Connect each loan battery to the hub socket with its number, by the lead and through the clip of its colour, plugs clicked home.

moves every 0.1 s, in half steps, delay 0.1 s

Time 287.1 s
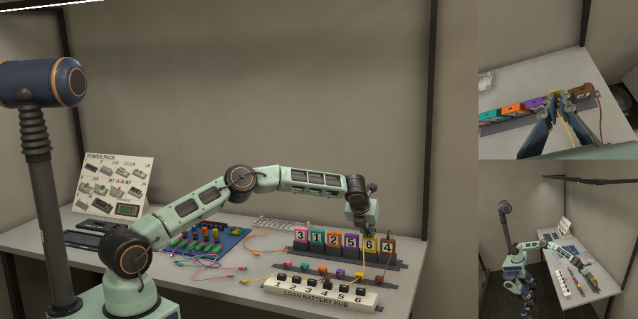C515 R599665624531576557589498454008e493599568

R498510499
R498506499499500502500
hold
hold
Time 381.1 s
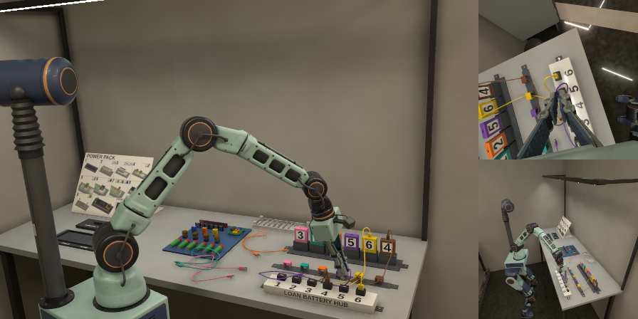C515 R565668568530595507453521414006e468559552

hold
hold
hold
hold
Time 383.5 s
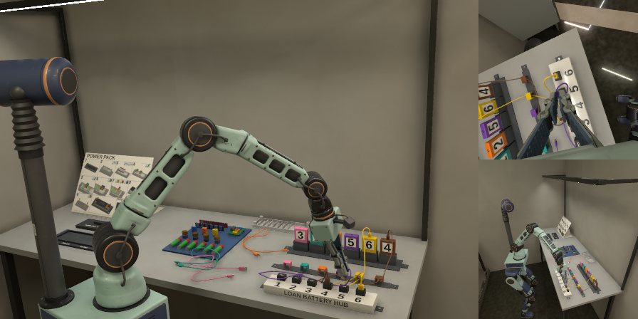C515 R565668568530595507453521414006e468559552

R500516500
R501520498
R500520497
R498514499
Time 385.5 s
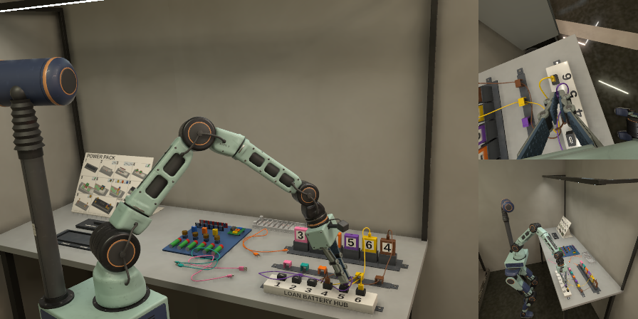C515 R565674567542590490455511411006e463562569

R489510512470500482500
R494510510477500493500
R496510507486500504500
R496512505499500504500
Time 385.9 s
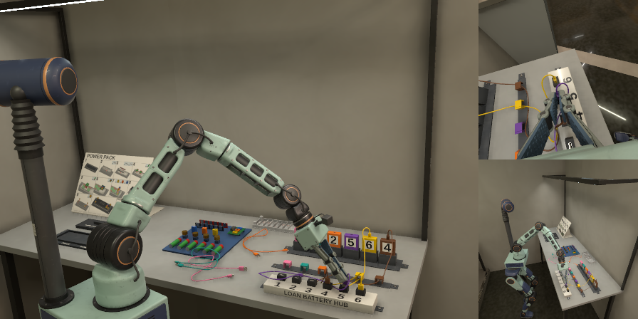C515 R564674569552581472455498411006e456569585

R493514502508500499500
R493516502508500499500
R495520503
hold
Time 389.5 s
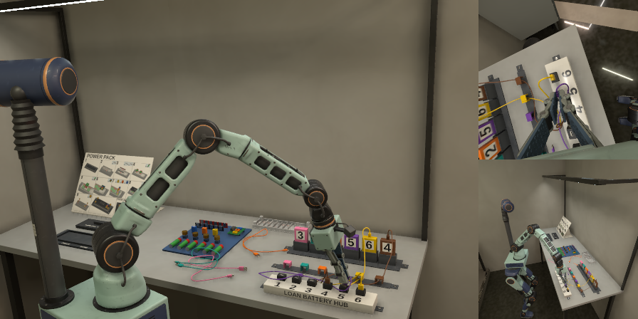C515 R565673566530595507453521414006e470561553

R504504495500500503500
R508504494
R512506492498500499500
R508506497486500488500
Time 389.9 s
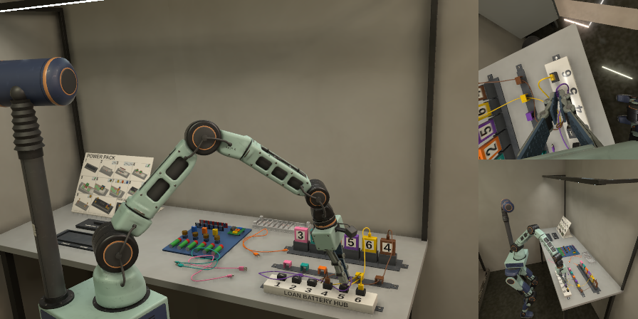C515 R565673566528596508453521414006e472562553

R503508503475502480500
R496508507467502477500
R495510509466500478500
R492510509469500478500
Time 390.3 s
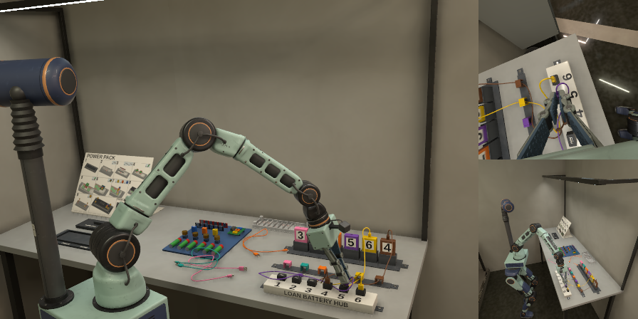C515 R565674567541591490455511411006e463563570

R489512512470500482500
R492512509477500493500
R496512507483500504500
R495514503498500506500
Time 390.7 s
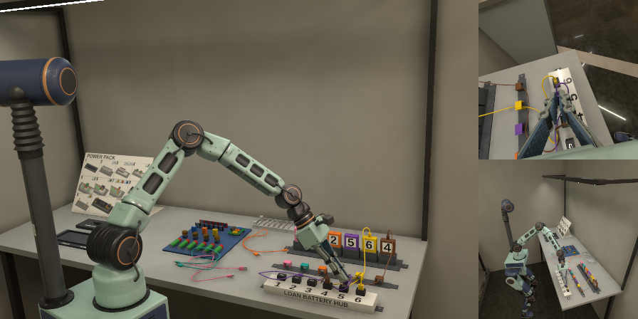C515 R565674569551581472455498411006e456570586

R492518501508500499500
R492522501510500498500
R492524503
R493526505
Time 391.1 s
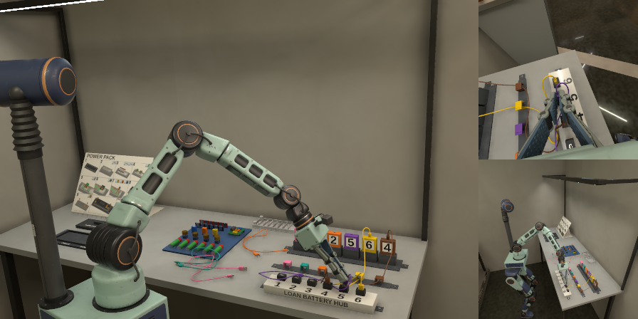C515 R564674569553581475456502410006e455569585

hold
hold
hold
R496518502502500504500
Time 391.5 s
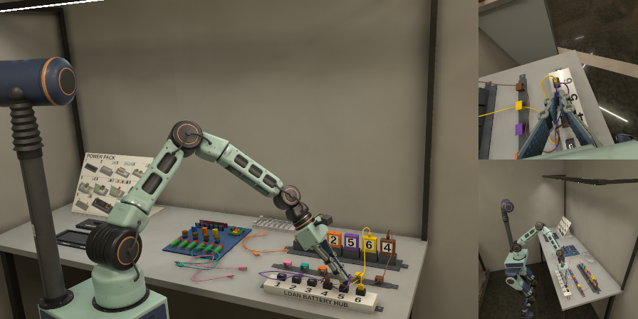C515 R564674569553581475456502410006e455569585

R500510500502500501500
R500506500
R500504500
R500502500
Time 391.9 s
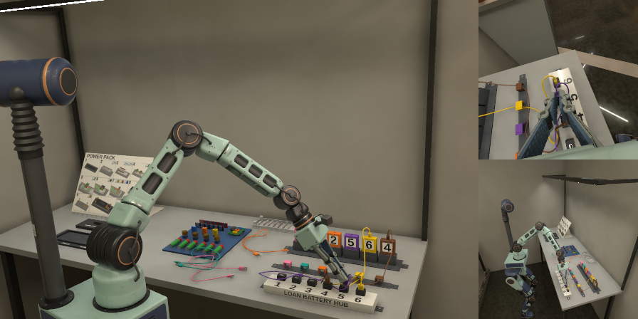C515 R564674569553581475456502410006e455568584

hold
hold
hold
hold
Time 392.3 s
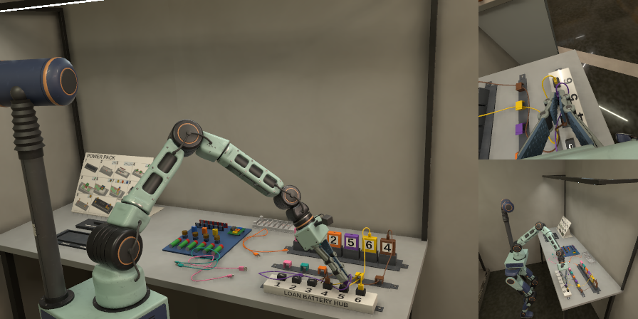C515 R564674569553581476456502410006e455568584

hold
hold
hold
hold
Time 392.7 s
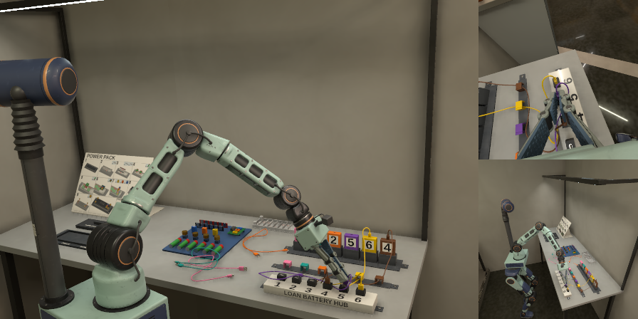C515 R564674569553581476456502410006e455568584

hold
hold
hold
hold
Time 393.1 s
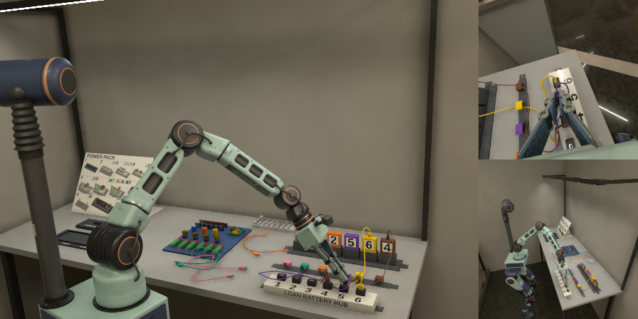C515 R564674569553581476456502410006e455568584

hold
hold
hold
hold
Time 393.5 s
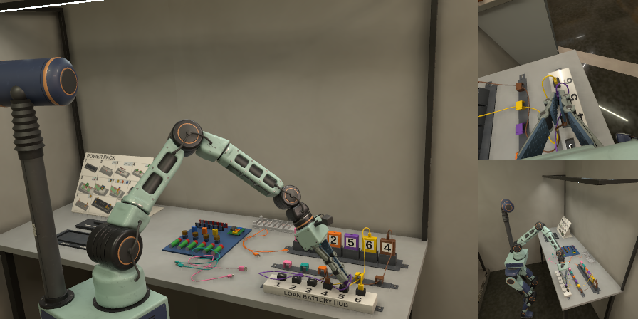C515 R564674569553581476456502410006e455568584

hold
hold
hold
hold
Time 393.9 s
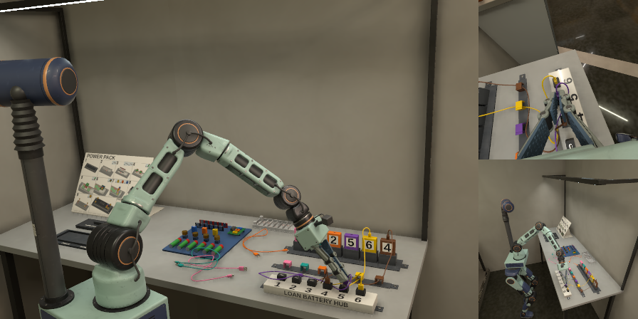C515 R564674569553581476456502410006e455568584

hold
hold
hold
hold
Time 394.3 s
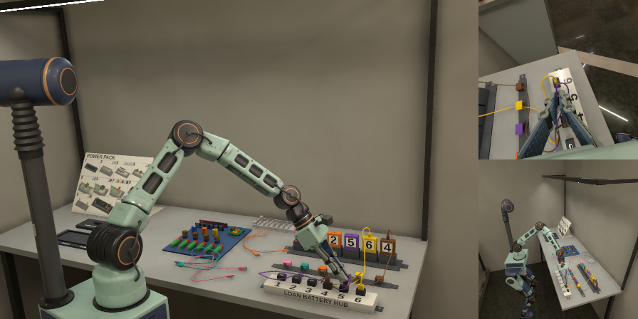C515 R564674569553581476456502410006e455568584

hold
hold
hold
hold
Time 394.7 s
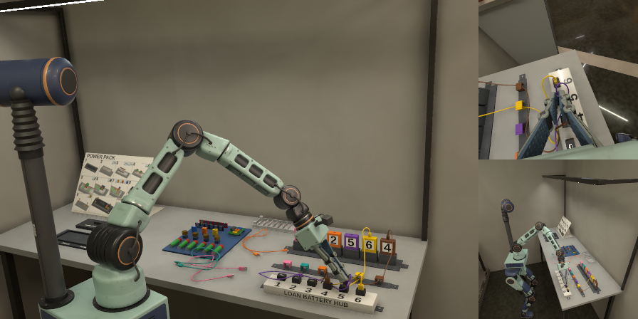C515 R564674569553581476456502410006e455568584

hold
hold
hold
hold
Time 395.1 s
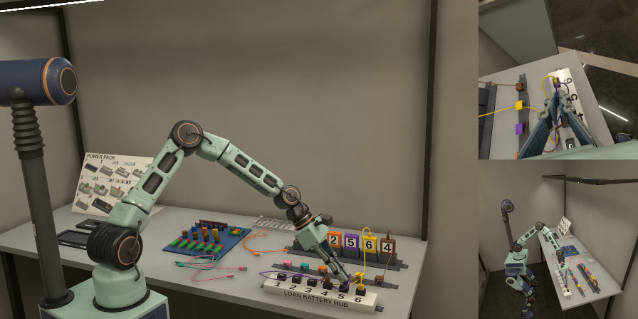C515 R564674569553581476456502410006e455568584

hold
hold
hold
hold
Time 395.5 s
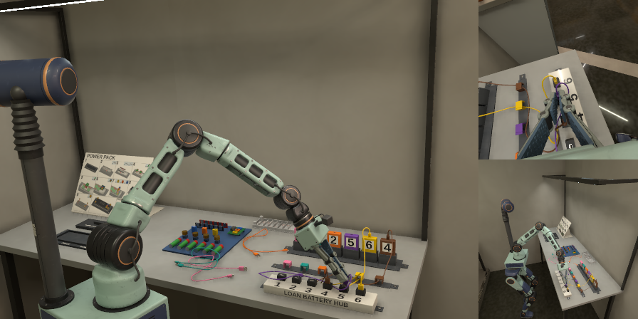C515 R564674569553581476456502410006e455568584

hold
hold
hold
hold
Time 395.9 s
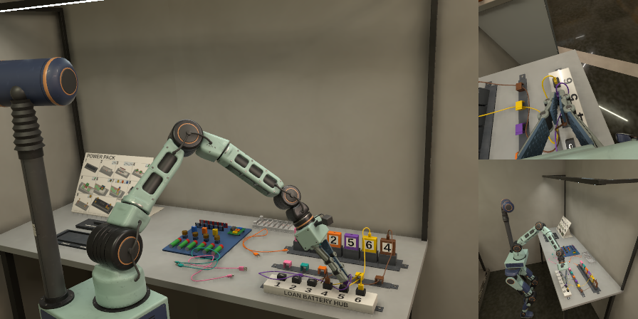C515 R564674569553581476456502410006e455568584

hold
hold
hold
hold
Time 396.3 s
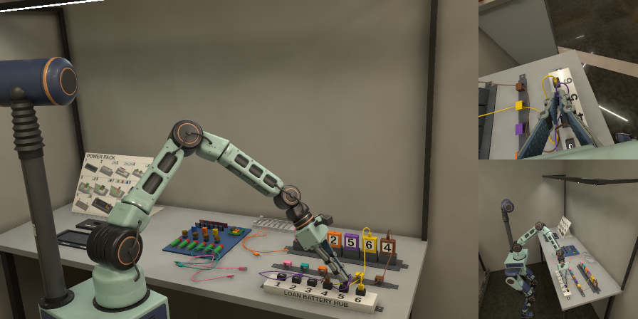C515 R564674569553581476456502410006e455568584

hold
hold
hold
hold
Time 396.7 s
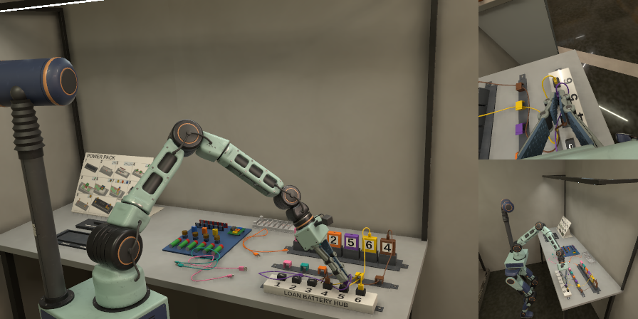C515 R564674569553581476456502410006e455568584

hold
hold
hold
hold
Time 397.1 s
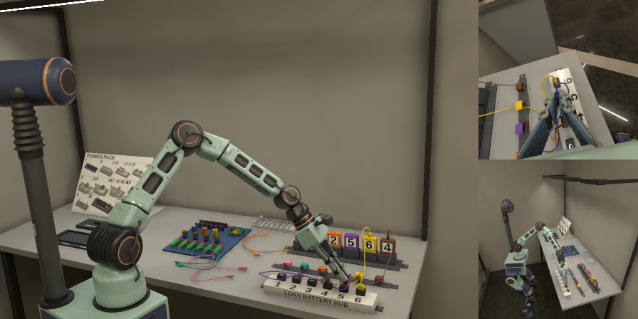C515 R564674569553581476456502410006e455568584

hold
hold
hold
hold
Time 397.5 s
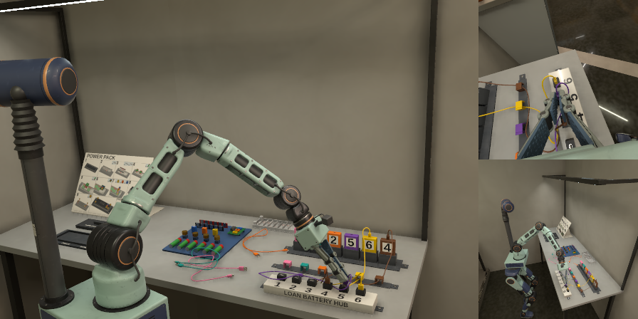C515 R564674569553581476456502410006e455568584

hold
hold
hold
hold
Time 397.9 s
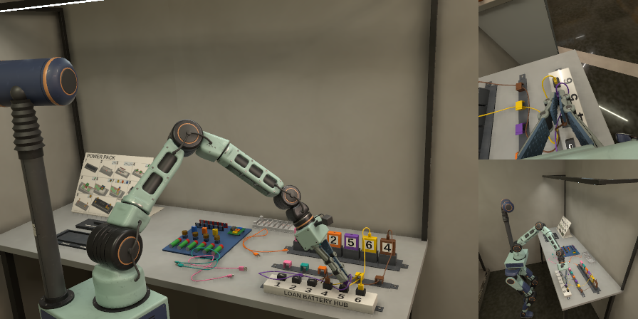C515 R564674569553581476456502410006e455568584

hold
hold
hold
hold
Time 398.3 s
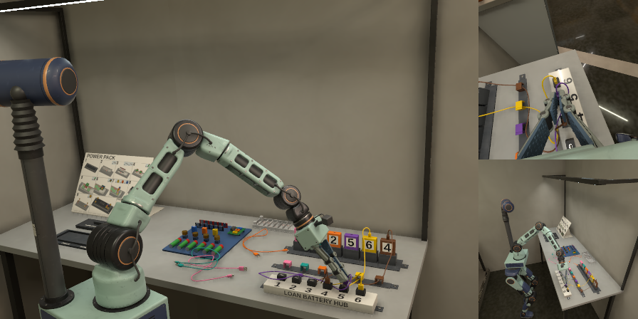C515 R564674569553581476456502410006e455568584

hold
hold
hold
hold
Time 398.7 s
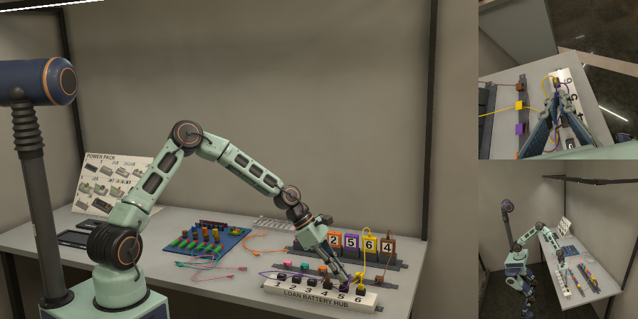C515 R564674569553581476456502410006e455568584

hold
hold
hold
hold
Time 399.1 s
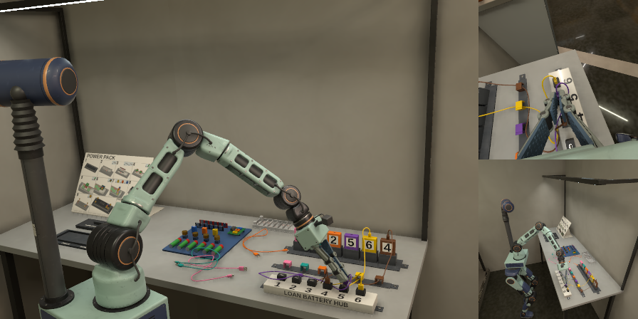C515 R564674569553581476456502410006e455568584

hold
hold
hold
hold
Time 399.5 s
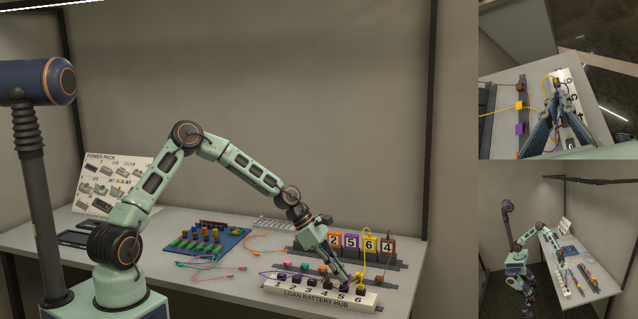C515 R564674569553581476456502410006e455568584

hold
hold
hold
hold
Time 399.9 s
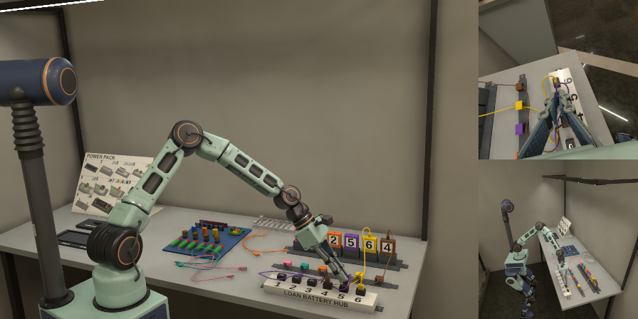C515 R564674569553581476456502410006e455568584

hold
hold
hold
hold
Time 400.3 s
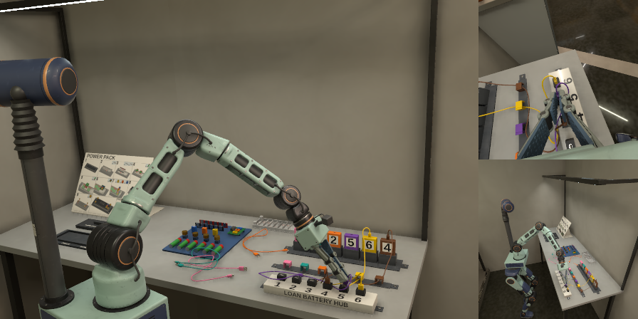C515 R564674569553581476456502410006e455568584

hold
hold
hold
hold
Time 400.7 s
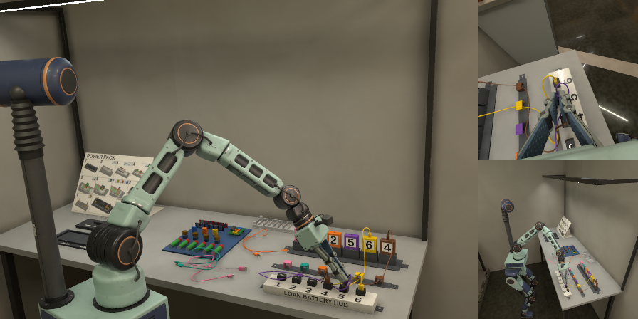C515 R564674569553581476456502410006e455568584

hold
hold
hold
hold
